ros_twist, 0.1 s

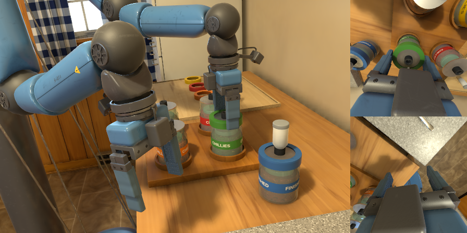R 370 -430 125, 11 -8 -99, -60 -80 0, 94. L 534 -182 120, 0 0 -100, -14 99 0, 81. Base. Camera 416 -826 410, -1 92 -39, 99 -4 -10

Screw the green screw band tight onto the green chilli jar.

right_twist: {linear: {x: 0.000, y: 0.000, z: 0.000}, angular: {x: 0.00, y: 0.00, z: 0.00}}
right_gripper: {position: 0.094}
left_twist: {linear: {x: 0.000, y: -0.004, z: -0.003}, angular: {x: 0.03, y: -0.01, z: -1.85}}
left_gripper: {position: 0.072}
cmd_vel: {linear: {x: 0.000, y: 0.000}, angular: {z: 0.00}}
